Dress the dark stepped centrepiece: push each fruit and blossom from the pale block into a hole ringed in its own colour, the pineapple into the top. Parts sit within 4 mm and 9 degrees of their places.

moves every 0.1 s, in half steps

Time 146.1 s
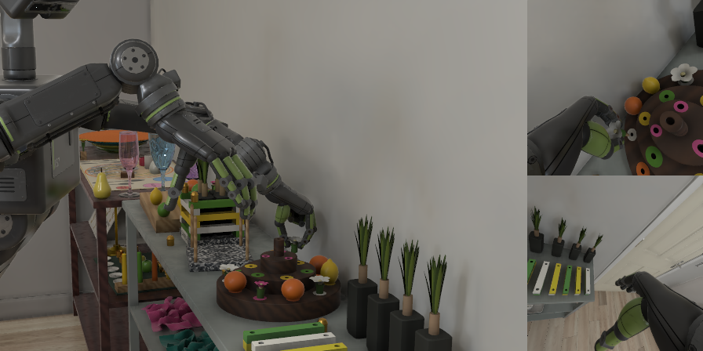C511 R481565529499600500597501474096t515488623i521606624m504606625r487607622l472604602e392548513 L522619676501599513400502492013t514469624i524441624m506440625r489457556l478458551e461563735

hold
hold
hold
L498498504
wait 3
L500500502
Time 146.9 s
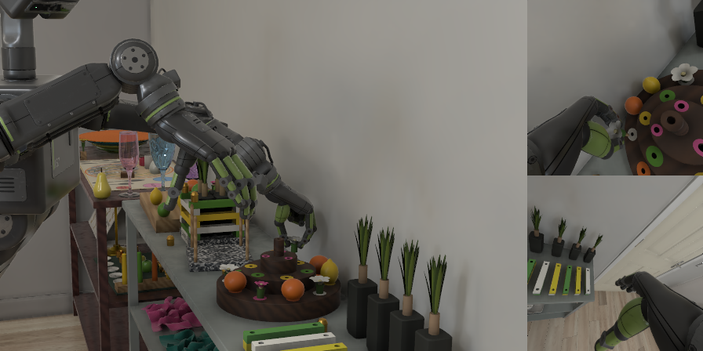C511 R481565529499600500597501474096t515488623i521606624m504606625r487607622l472604602e392548513 L522619676501599513400502492013t514469624i524441624m506440625r489457556l478458551e461563736

L502504502
L504508502
L502508500t502486496i499506498
L500508500
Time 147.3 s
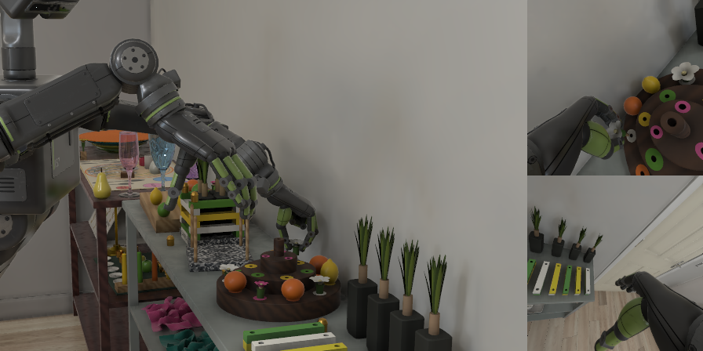C511 R481565529499600500597501474096t515488623i521606624m504606625r487607622l472604602e392548513 L523620676500599513400502492013t514469624i524441625m506440625r489457556l478458551e461564735

L498510502
L498510502
L498510502
L498508502
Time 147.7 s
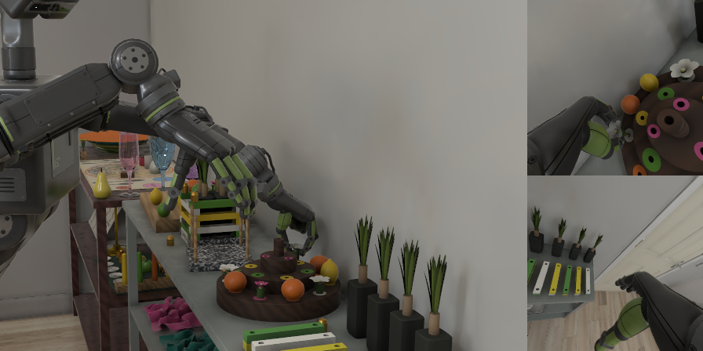C511 R481565529499600500597501474096t515488623i521606624m504606625r487607622l472604602e392548513 L523623676501599513400502492013t515468624i524441625m506440625r489457556l478458551e461565735

L498508502
L498510504
L496512504
L496512504
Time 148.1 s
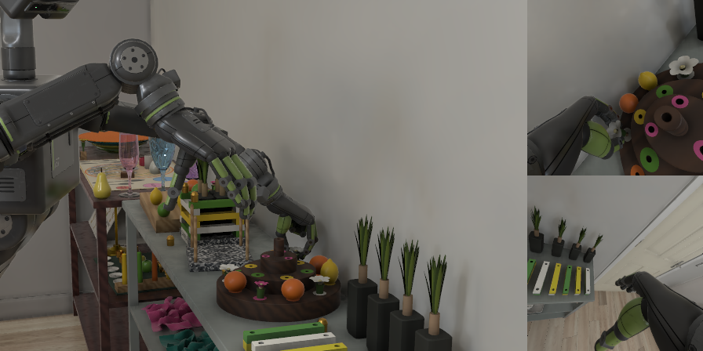C511 R481565529499600500597501474096t515488623i521606624m504606625r487607622l472604602e392548513 L523625676501599513400502492012t515468624i524441625m506440625r489457556l478458551e460566735

L498512502
L498512502t501488496m499509496
L498512502
L498512502
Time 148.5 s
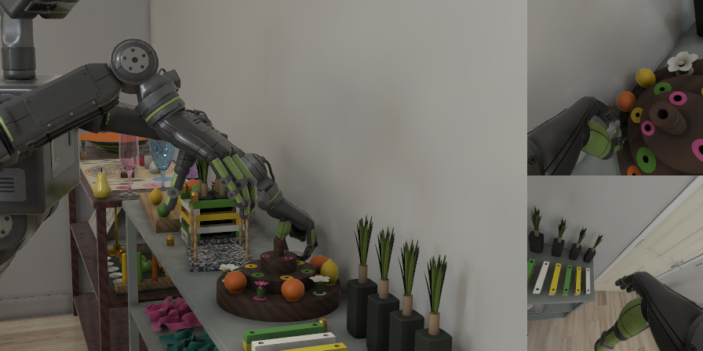C511 R481565529499600500597501474096t515488623i521606624m504606625r487607622l472604602e392548513 L523628676501599513400502492011t515468623i524442624m506441624r489457556l478458551e460567734

L498512502
L498512504
L496514504
L498514504
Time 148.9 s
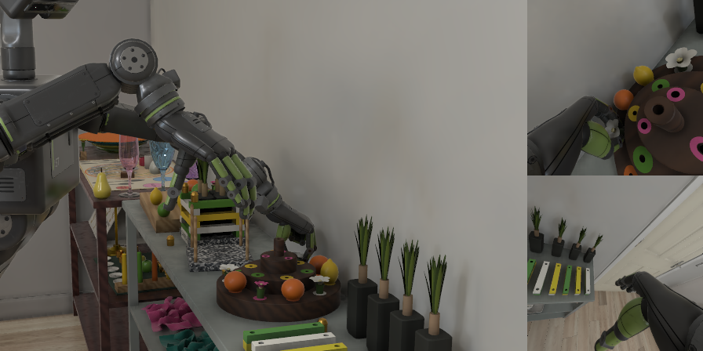C511 R481565529499600500597501474096t515488623i521606624m504606625r487607622l472604602e392548513 L523630676501599513400502492007t515465623i523443624m505444623r489457556l478458551e460569734

Lt501490498m500504499
L500498502
hold
hold
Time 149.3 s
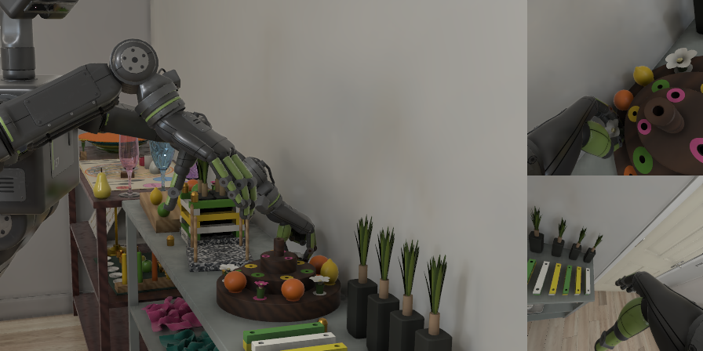C511 R481565529499600500597501474096t515488623i521606624m504606625r487607622l472604602e392548513 L523630676500599513400502492007t515465623i524443624m505444624r489457556l478458551e460569734

L498500504
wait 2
Lt501491498
Lt500496499i500502500m500502499
L498498504t500501500i500499500m500499500
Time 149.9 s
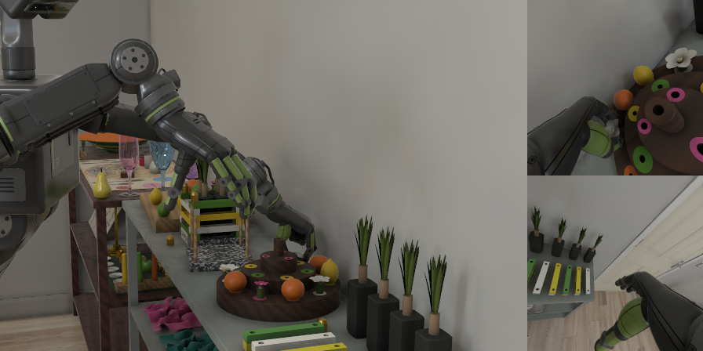C511 R481565529499600500597501474096t515488623i521606624m504606625r487607622l472604602e392548513 L523630676501599513400502492007t515465623i524443624m505444624r489457556l478458551e460569734

Lt500502500i500498500m500498500
L500498502t500504500i500496500m500496500
Lt500512500i501487500m500485500r500501502l500501502
Lt500520501i500480501m500479501r500501504l500501503
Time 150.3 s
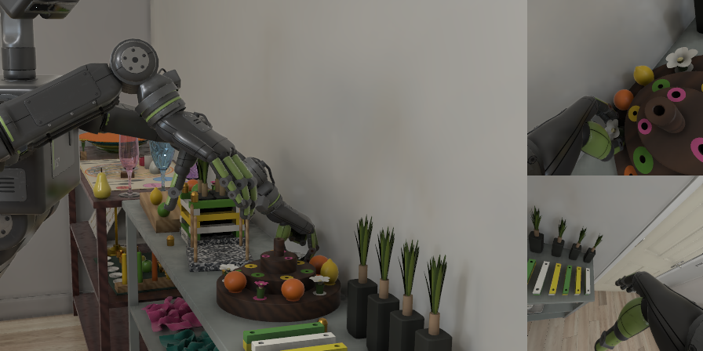C511 R481565529499600500597501474096t515488623i521606624m504606625r487607622l472604602e392548513 L523630676500599513400501492018t514471623i524437624m505438624r490458556l478459551e460569734

Lt500515501r501503505l501503504
L498496502m501491501r500501506l501501505
L498488502r500500504
L498476502t501501500r500499503l500500503
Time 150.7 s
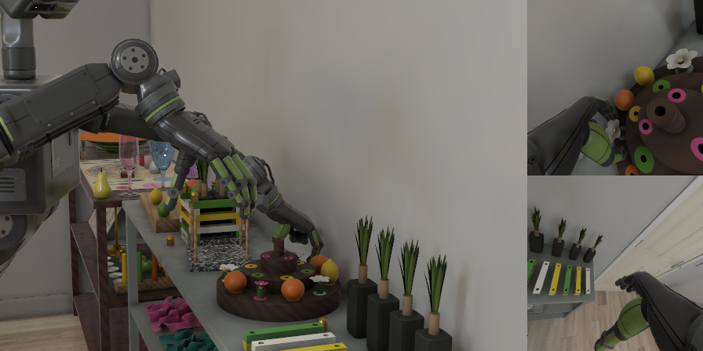C511 R481565529499600500597501474096t515488623i521606624m504606625r487607622l472604602e392548513 L523628676501599513400502492050t514486624i524421625m506421625r490459563l478460557e460568734

L500464502r500500502l501501502
L498454504500498500500r500500502l500500502
L492442514
L486432526500496500500r500500501l500500501
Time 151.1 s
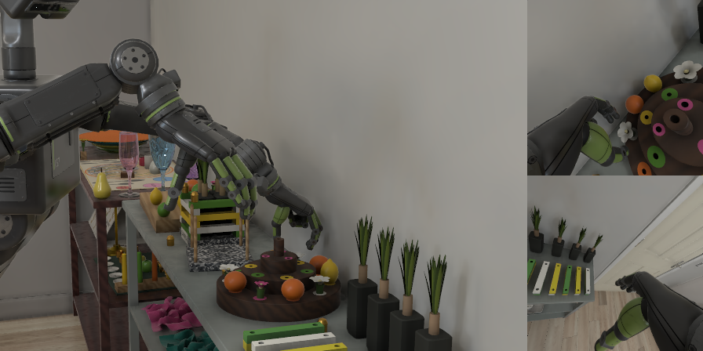C511 R481565529499600500597501474096t515488623i521606624m504606625r487607622l472604602e392548513 L522618678501599513400502491051t515486624i524421625m506420625r490459565l478461559e460565736

L475426548500494498500e483460546
L467426565500494498500
L461428577500492498500
L459434581500492498500
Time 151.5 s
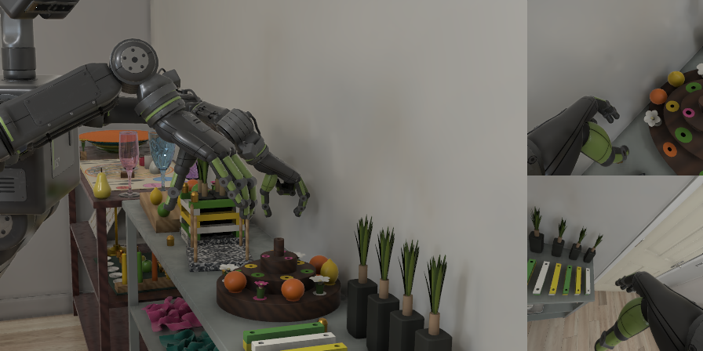C511 R481565529499600500597501474096t515488623i521606624m504606625r487607622l472604602e392548513 L515603691502599513401504485051t515486624i524421625m506420625r490459566l478461560e454557748

L459440583502492498500
L457442585502492498500
L454446587502492498500
L456448589500492498500e431474559
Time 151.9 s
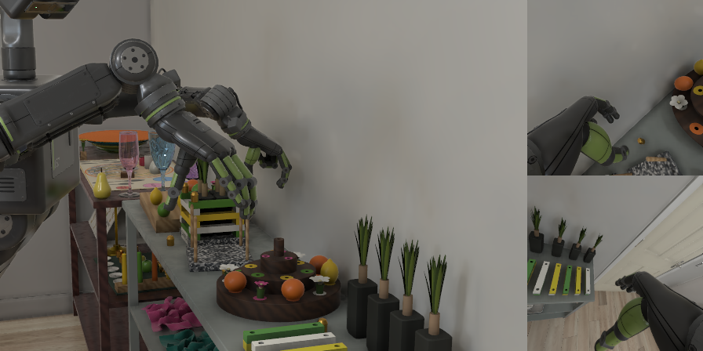C511 R481565529499600500597501474096t515488623i521606624m504606625r487607622l472604602e392548513 L505591709503599514402506480051t515486624i524421625m506420625r490459566l478461560e442552762

L456450591500492500500e427474557
L456452591502492498500
L454456591502492498500
L454456593502492498500
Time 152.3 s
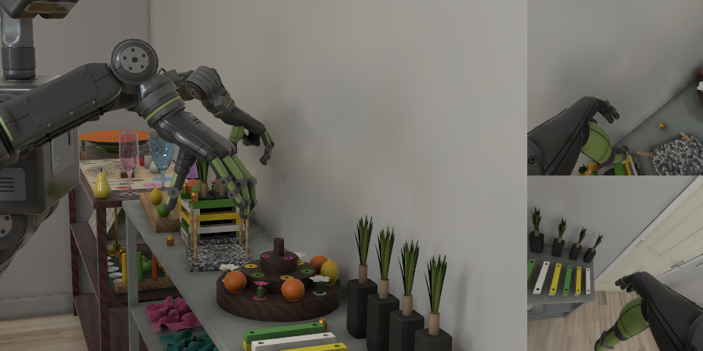C511 R481565529499600500597501474096t515488623i521606624m504606625r487607622l472604602e392548513 L496581729504599515404508474051t515486624i524421625m506420625r490459566l478461560e424548773

L456458593500492498500
L456460593500492498500
L458464595502492498500
L458464597502492498500
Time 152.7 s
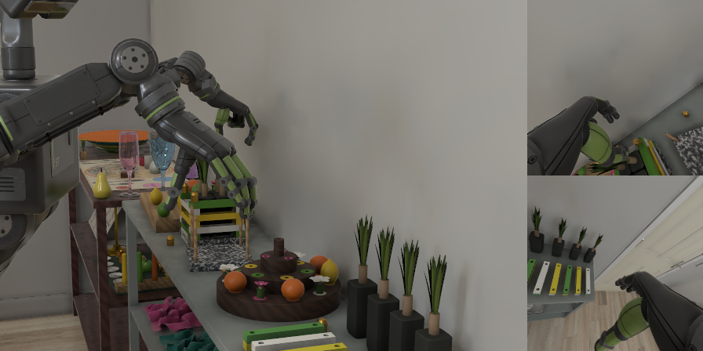C511 R481565529499600500597501474096t515488623i521606624m504606625r487607622l472604602e392548513 L487573749505599516406510468051t515486624i524421625m506420625r490459566l478461560e405547779

L460470599502492498500
L460476601500492498500
L464486603500492498500
L468496603502492498500e432510499
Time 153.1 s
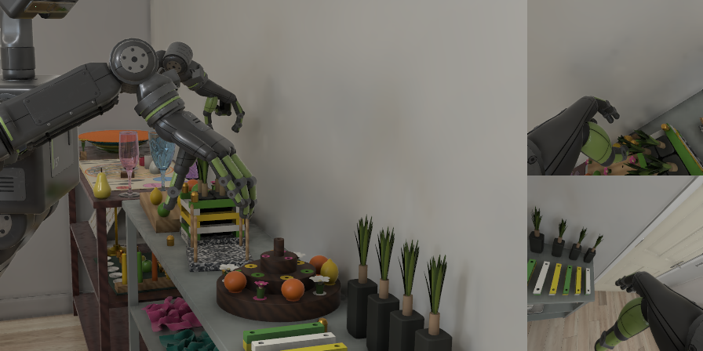C511 R481565529499600500597501474096t515488623i521606624m504606625r487607622l472604602e392548513 L479569768506599516408511464051t515486624i524421625m506420625r490459566l478461560e387547781

L472510604502492498500e440512497
Re502502500 L476520606502492498500e446510493
L480528602502492496500e456504495
L482538598502492496500e464502495
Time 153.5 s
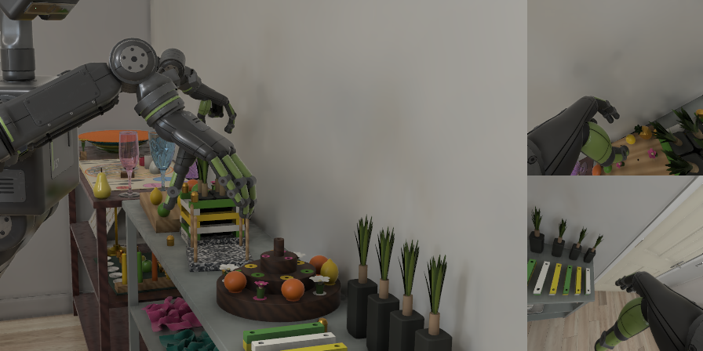C511 R481565529499600500597501474096t515488623i521606624m504606625r487607622l472604602e393548513 L473575793506598518410513458051t515486624i524421625m506420625r490459566l478461560e376549779

Re500498500 L482544598502492498500e472504494
L482546598502492498500
L482546596502492496500
L480548596502492496500
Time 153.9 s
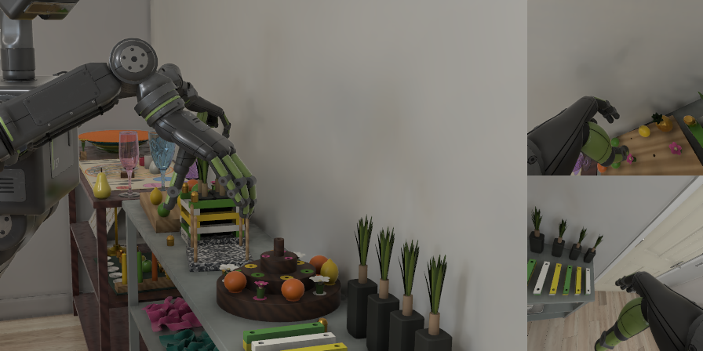C511 R481565529499600500597501474096t515488623i521606624m504606625r487607622l472604602e392548513 L470583812507598519413515454051t515486624i524421625m506420625r490459566l478461560e371549778

L480550594502492498500
L482550592502492498500
Re500498500 L484554590502492496500e516508504
L483558586502492496500
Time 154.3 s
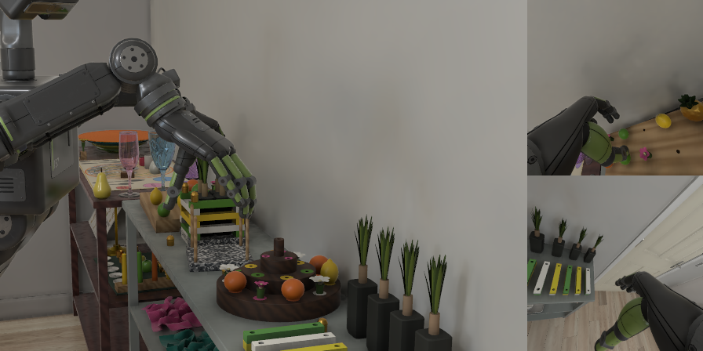C511 R481565529499600500597501474096t515488623i521606624m504606625r487607622l472604602e392548513 L465597834508598520416517448051t515486624i524421625m506420625r490459566l478461560e373550779

L485562576502494496500
L487562562502494498500
L491558542
L496550524
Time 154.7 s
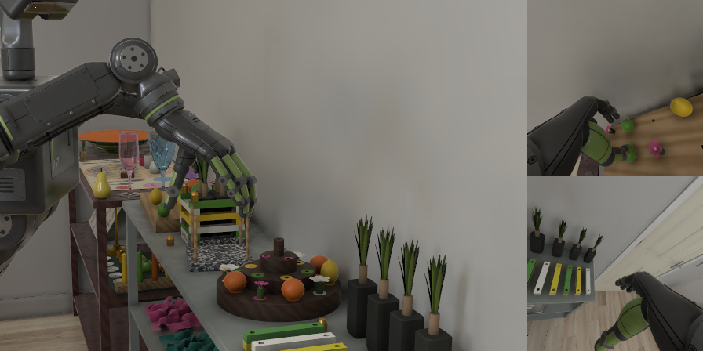C511 R481565529499600500597501474096t515488623i521606624m504606625r487607622l472604602e392548513 L463610846508598521418518445051t515486624i524421625m506420625r490459566l478461560e379550780

L498538510
L498524502
L498516498
L500508496
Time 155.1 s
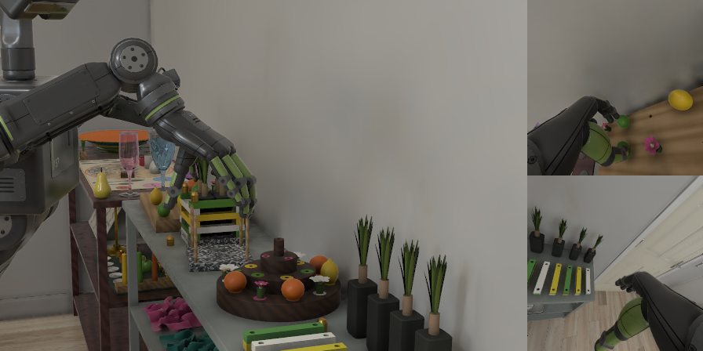C511 R481565529499600500597501474096t515488623i521606624m504606625r487607622l472604602e392548513 L463615847508597521418519445051t515486624i524421625m506420625r490459566l478461560e382551780

L500504498500498500500
L500500498
hold
hold
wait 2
